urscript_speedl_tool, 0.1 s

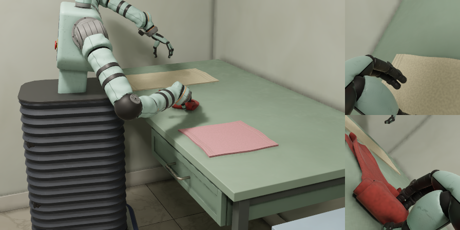R 57 621 1896, 15 85 50, 24 -52 82, 30, tips 13 18 105, 18 60 106, 3 59 105. L -50 512 2339, 0 100 0, -100 0 9, 54, tips 13 -6 104, 18 -73 105, 3 -73 105. Base. Camera 1445, 0 33 94, 100 0 0

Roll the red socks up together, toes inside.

speedl(in_tool([-0.002, 0.007, 0.010, 0.00, 0.00, 0.00]), a=5) # right
rq_move(189) # right
set_thumb([0.000, 0.011, 0.000]) # right
set_index([0.000, -0.017, 0.000]) # right
set_middle([-0.001, -0.015, 0.000]) # right
speedl(in_tool([0.000, 0.000, 0.000, 0.00, 0.00, 0.00]), a=5) # left
rq_move(84) # left
set_thumb([0.000, 0.000, 0.000]) # left
set_index([0.000, 0.000, 0.000]) # left
set_middle([0.000, 0.000, 0.000]) # left
set_base([0.000, 0.000, 0.00])
